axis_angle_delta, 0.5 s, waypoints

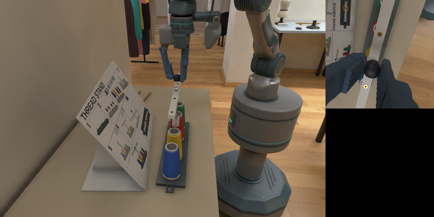R 425 497 286, 0 0 -100, -100 1 0, 20. Base. Camera 378 1143 558, 14 -85 -51, -99 -15 -2

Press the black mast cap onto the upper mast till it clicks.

position: 0.2 0.8 -0.3; rotation: 0.60 0.04 0.80 0.6; gripper: 0.0
base: 0.0 0.0 0.0
